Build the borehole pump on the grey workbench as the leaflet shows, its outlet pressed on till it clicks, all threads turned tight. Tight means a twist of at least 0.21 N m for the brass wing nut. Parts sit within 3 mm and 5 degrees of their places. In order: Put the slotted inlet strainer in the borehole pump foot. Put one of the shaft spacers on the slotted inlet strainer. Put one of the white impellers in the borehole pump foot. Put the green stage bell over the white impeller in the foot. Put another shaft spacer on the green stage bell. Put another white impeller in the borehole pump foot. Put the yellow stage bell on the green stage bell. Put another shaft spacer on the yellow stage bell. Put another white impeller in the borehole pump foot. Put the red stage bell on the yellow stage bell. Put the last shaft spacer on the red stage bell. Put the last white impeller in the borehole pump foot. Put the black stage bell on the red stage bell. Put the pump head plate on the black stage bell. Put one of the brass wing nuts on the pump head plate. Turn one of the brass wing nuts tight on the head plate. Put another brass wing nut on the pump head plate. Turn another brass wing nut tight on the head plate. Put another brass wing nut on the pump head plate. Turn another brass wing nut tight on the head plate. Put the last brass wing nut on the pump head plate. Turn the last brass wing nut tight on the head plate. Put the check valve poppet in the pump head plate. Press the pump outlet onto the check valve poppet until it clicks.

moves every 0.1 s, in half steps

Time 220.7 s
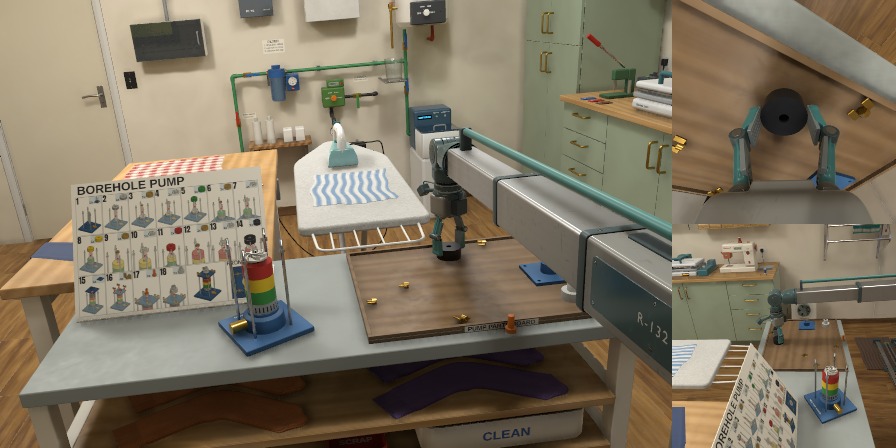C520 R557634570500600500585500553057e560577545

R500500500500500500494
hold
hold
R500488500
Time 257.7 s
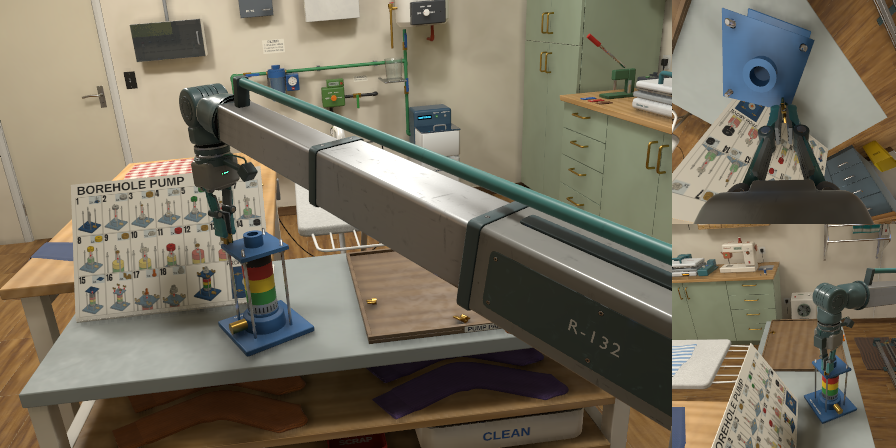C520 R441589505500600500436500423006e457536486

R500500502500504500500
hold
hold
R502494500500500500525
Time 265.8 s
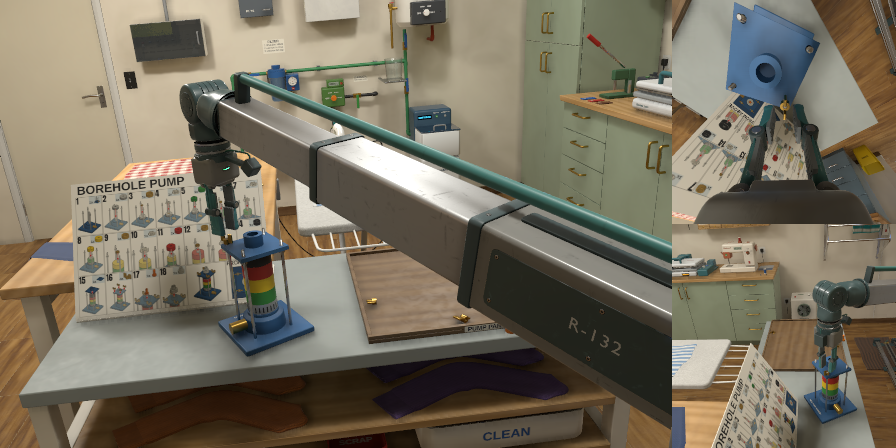C520 R441587505500600500448500415030e457535486

R500496500500384500500
R500498500500364500500
R500500500500356500500
R500500500500354500500
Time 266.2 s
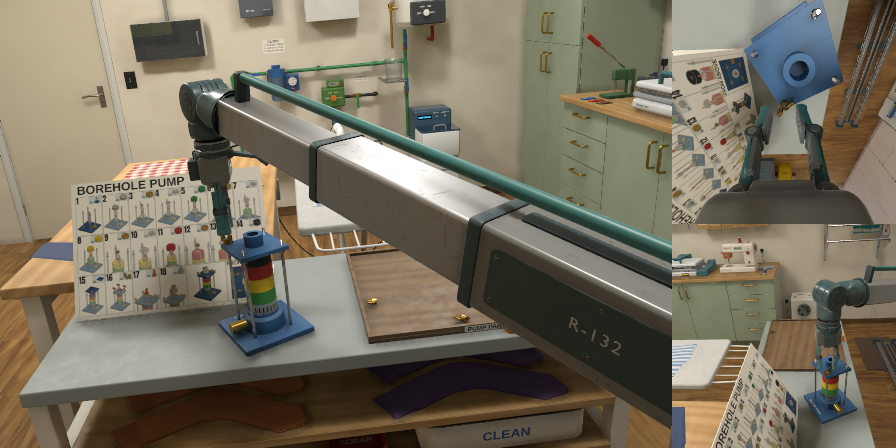C520 R441587505500600500521500402031e457534486

R500500500500352500500
R500500500500352500500
R500500500500352500500
R500500500500352500500
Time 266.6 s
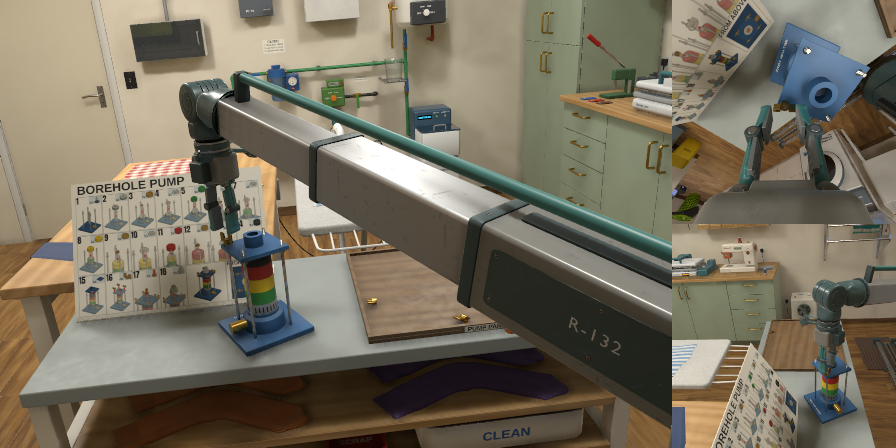C520 R441587505500600500587500451031e457534486

R500500500500352500500
R500500500500352500500
R500500498500354500500
R500500498500354500500
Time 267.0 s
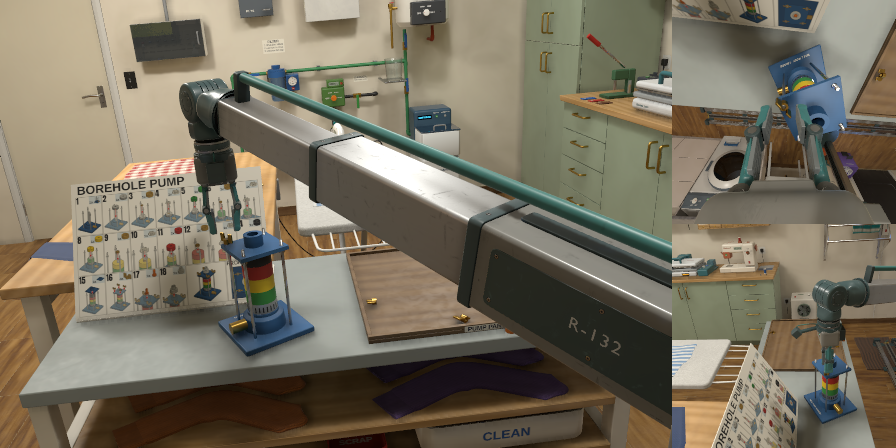C520 R441587505500600500595500532031e457534486

R500500498500352500500
R500500500500352500500
R500500500500352500500
R500500500500352500500
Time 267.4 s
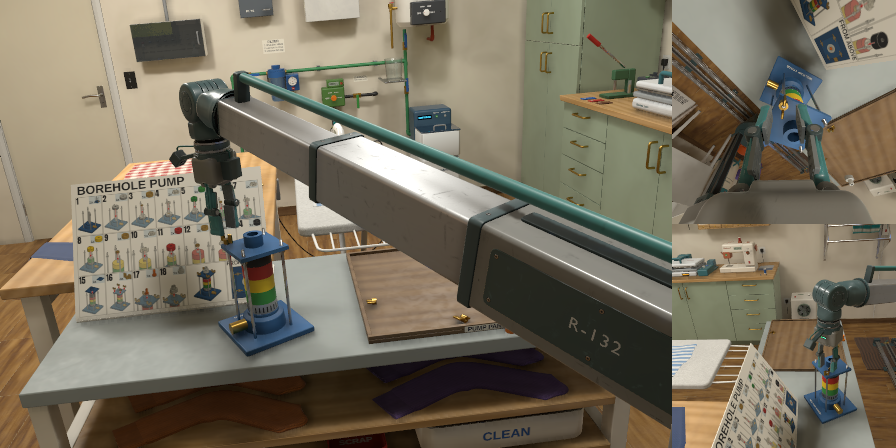C520 R441587505500600500548500588031e457534486

R500500500500352500500
R500500500500352500500
R500500500500352500500
R500500500500352500500
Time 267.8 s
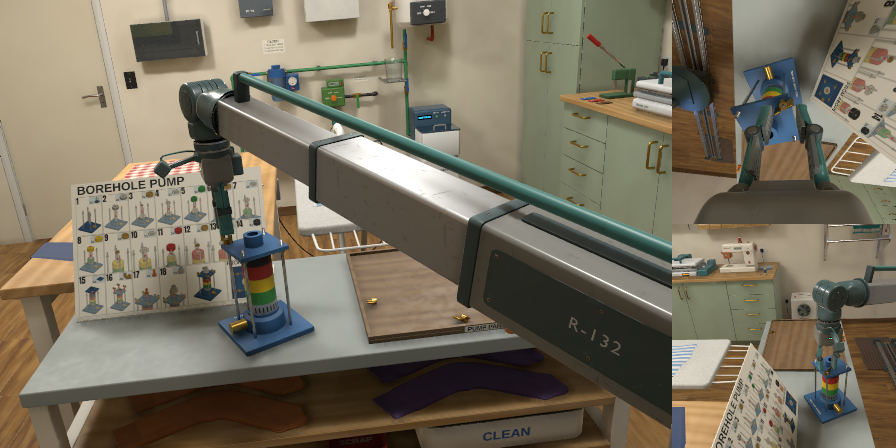C520 R442587505500600500456500590031e457534486

R500500500500354500500
R500500500500354500500
R500500500500352500500
R500500500500352500500
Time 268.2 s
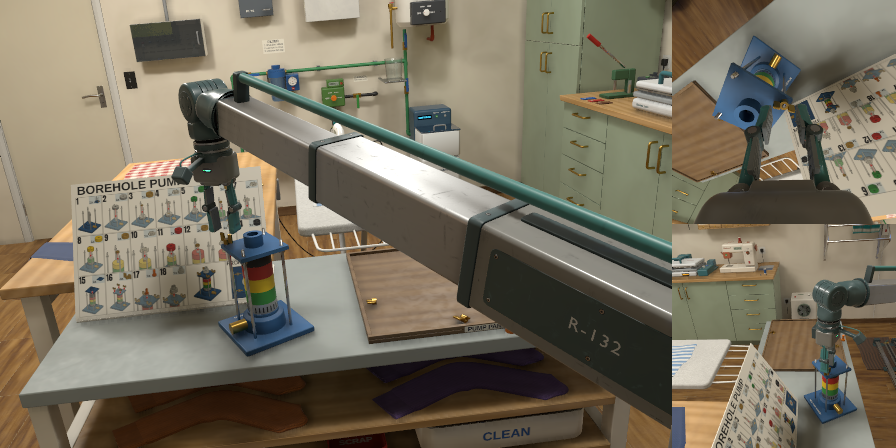C520 R441587505500600500407500538031e457534486

R500500500500356502500
R500500500500378502500
R500504500500404500500
R500510500500442500500
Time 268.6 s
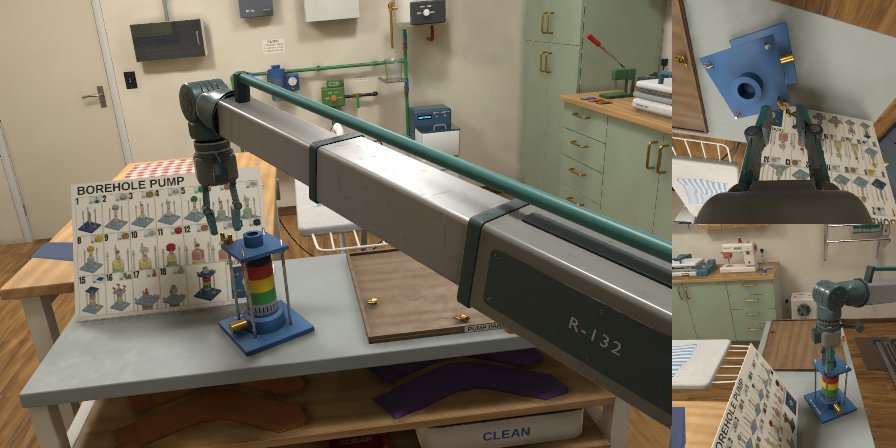C520 R442587505500600500408500461031e457534486

R500516500
R500516500500490500500
hold
hold
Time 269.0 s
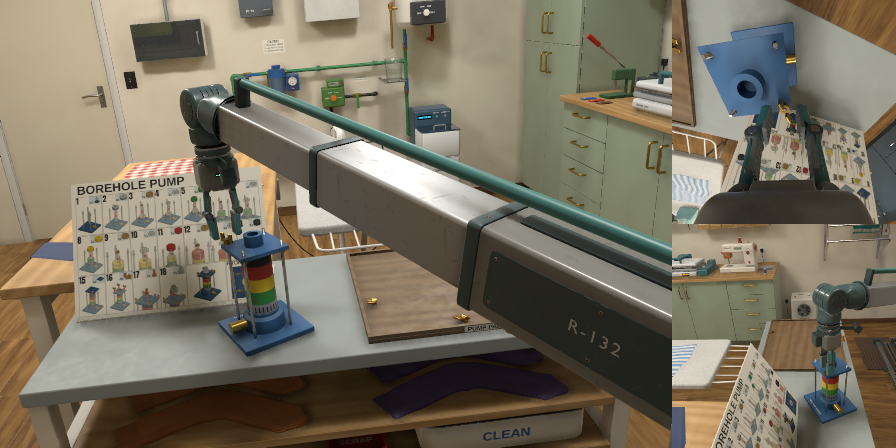C520 R442589505500600500411500454031e457536486

hold
hold
R500500500500524500478
R500500500500550500500
R500500500500588500500
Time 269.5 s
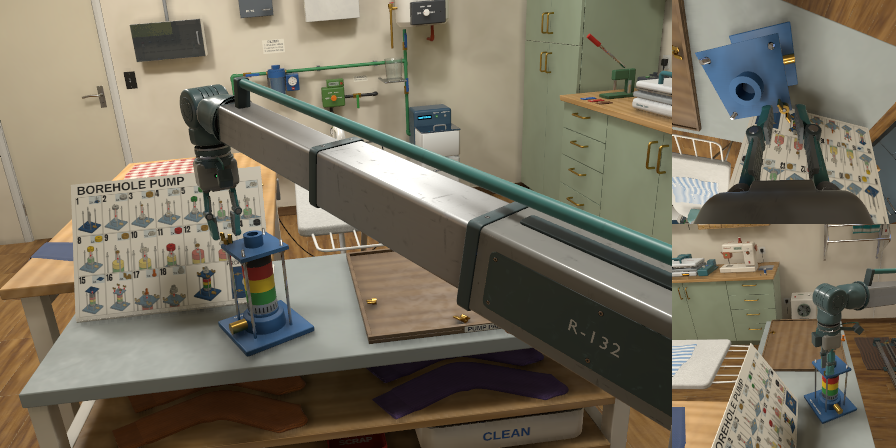C520 R441590505500600500407500464024e457537486

R500500500500620500500
R500500500500640500500
R500500500500650500500
R500500500500652500497
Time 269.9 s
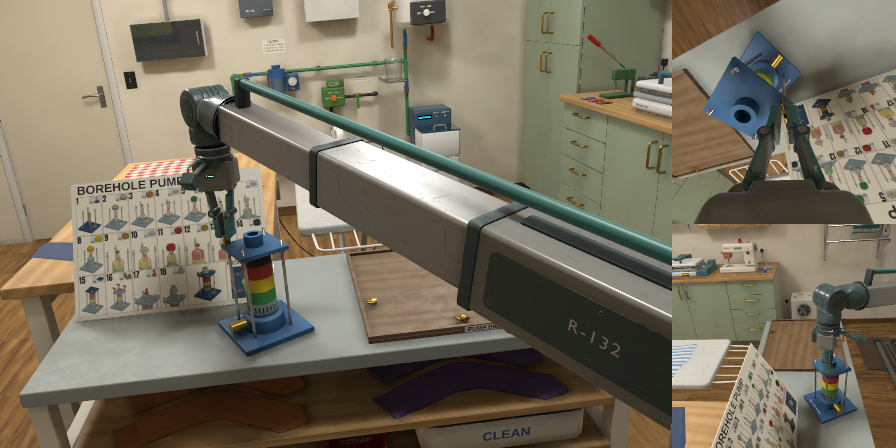C520 R441590505500600500406500535008e457537486

R500500500500654500500
R500500500500654500500
R500498502500654500500
R500498502500652500500
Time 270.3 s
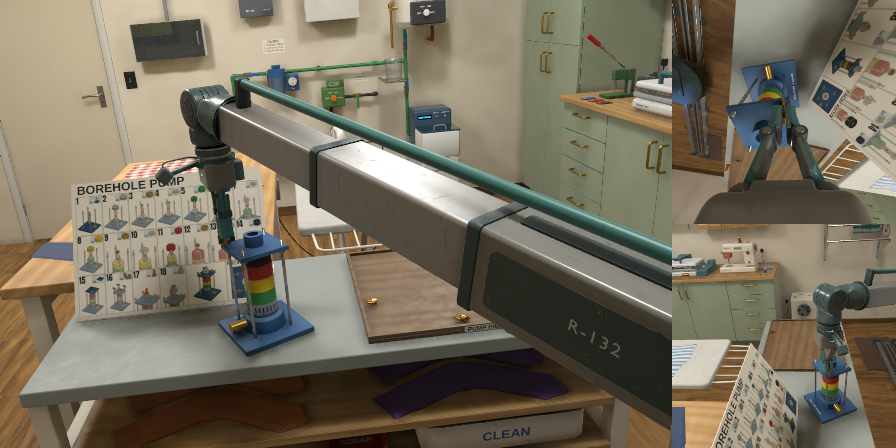C520 R441590505500600500467500594004e457537486

R500498502500652500500
R500498502500652500500
R500498502500654500500
R500498502500654500500
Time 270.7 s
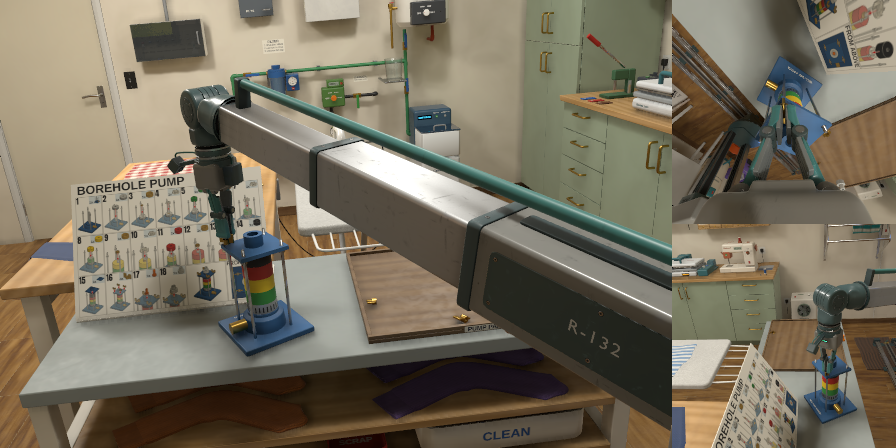C520 R441590505500600500551500586004e457537486

R500498502500654500500
R500498502500654500500
R500498502500654500500
R500498502500654500500
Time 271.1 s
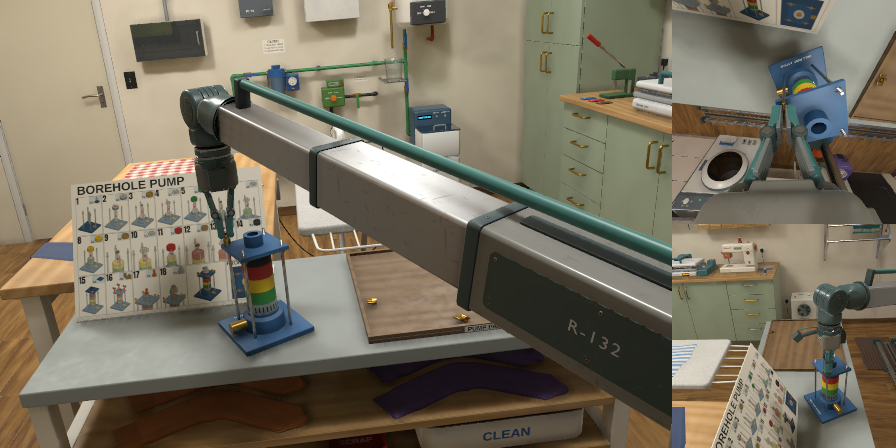C520 R441590505500600500599500516004e457537486

R500498502500652500500
R500498502500652500500
R500498502500652500500
R500498502500654500500
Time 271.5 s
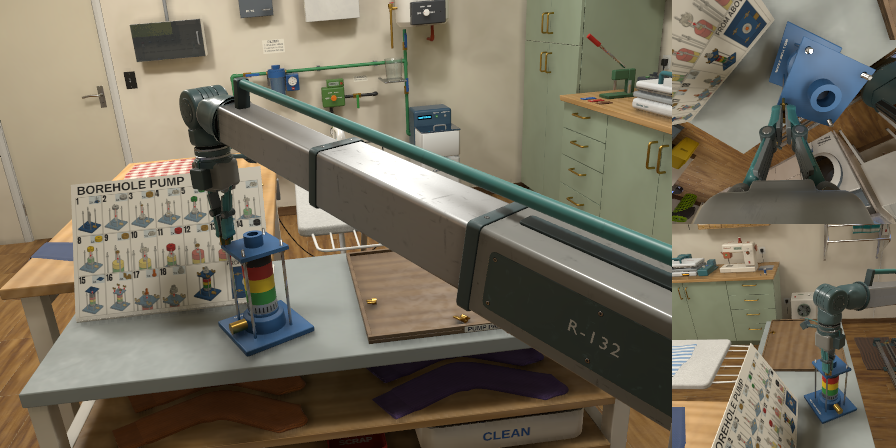C520 R441590505500600500576500435004e457537486

R502498502500654500500
R502498502500654500500
R502498502500654500500
R500498502500654500500
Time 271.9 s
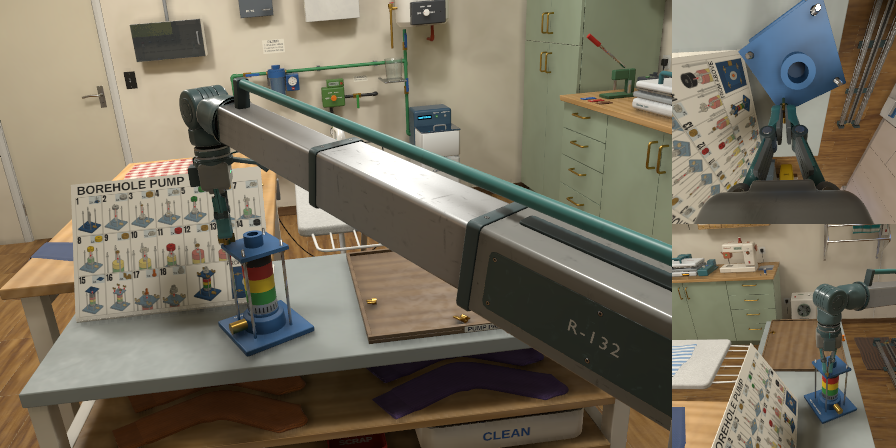C520 R441590505500600500498500400004e457537486

R500498502500646500500
R500498500500604500500
R502498500500558500500
hold
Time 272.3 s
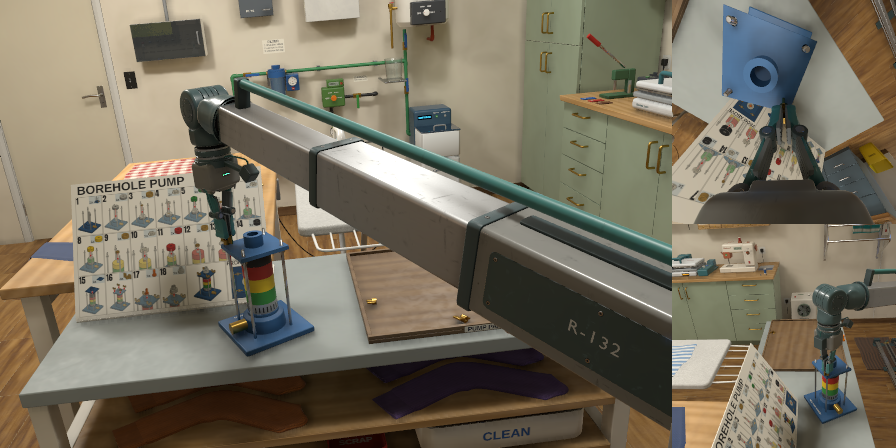C520 R441590505500600500437500422004e457537486

hold
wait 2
R500492500500500500525
R500488500500496500500
R500484500500478500500
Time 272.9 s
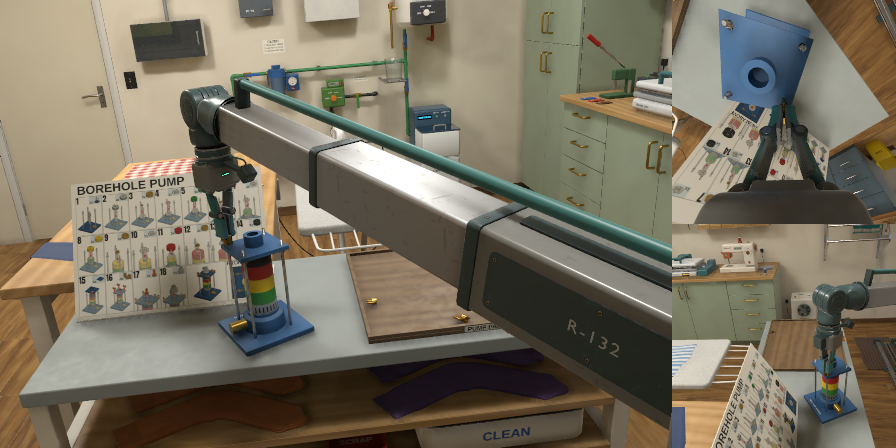C520 R441590505500600499435499424004e457537486

R500480500502452500500
R500490500500414500500
R500496500500384500500
R500498500500364500500
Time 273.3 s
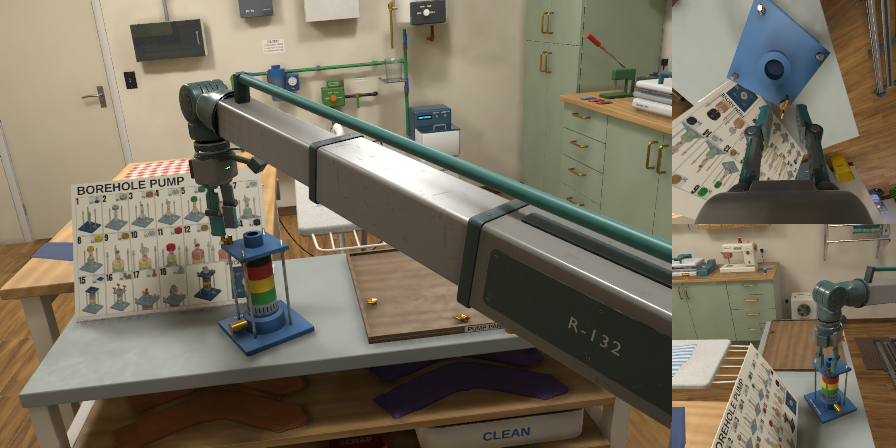C520 R441587505500600500470500405031e457535486

R500500500500358500500
R500500500500356500500
R500502500500354500500
R500500500500354500500
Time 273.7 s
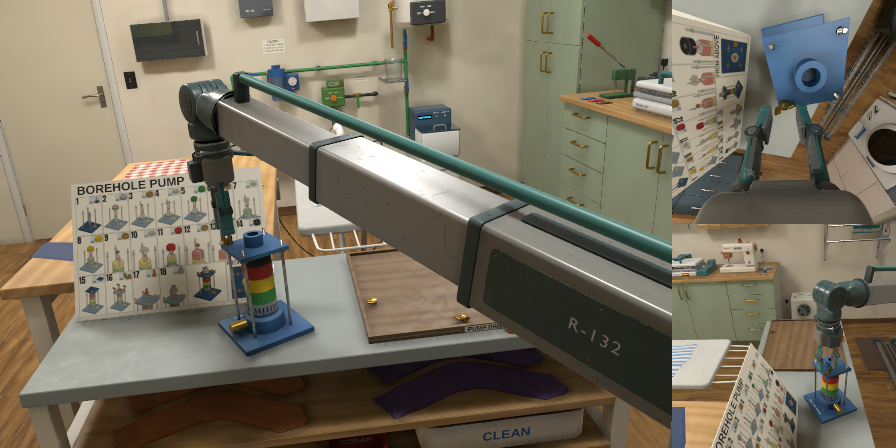C520 R441587505500600500549500413031e457534486

R500500500500354500500
R500500500500354500500
R500500500500354500500
R500500500500354500500
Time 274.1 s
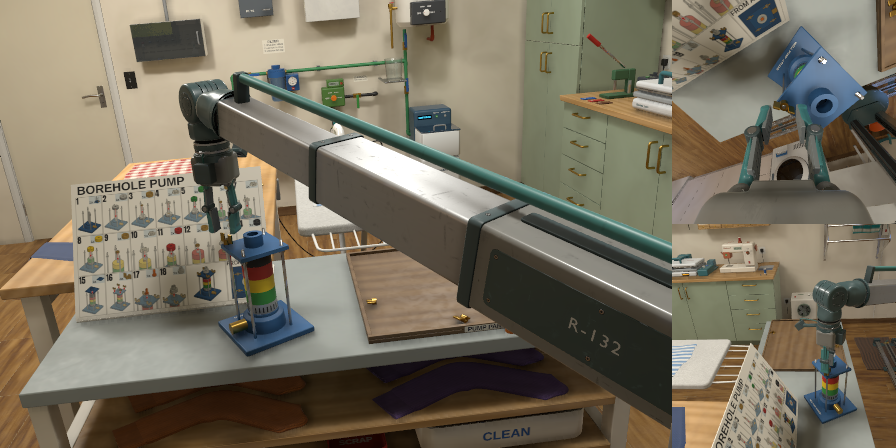C520 R441587505500600500598500478031e457535486

R500500500500354500500
R500500500500354500500
R500500500500354500500
R500500500500354500500
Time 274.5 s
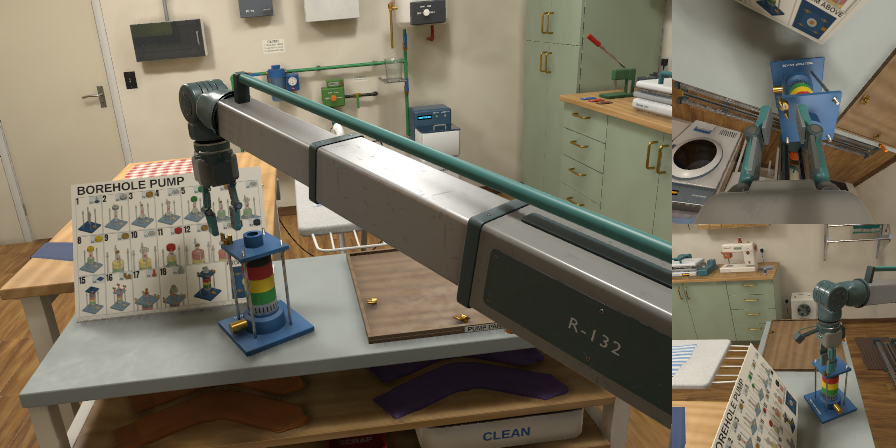C520 R441587505500600500581500558031e457535486

R500500500500354500500
R500500500500354500500
R500500500500354500500
R500500500500354500500
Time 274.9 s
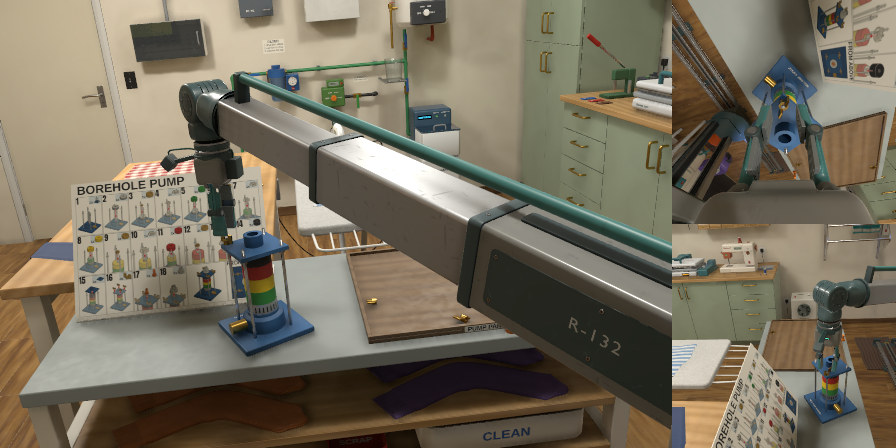C520 R441587505500600500512500599031e457535486

R500500500500354500500
R500500500500354500500
R500500500500354500500
R500500500500354500500
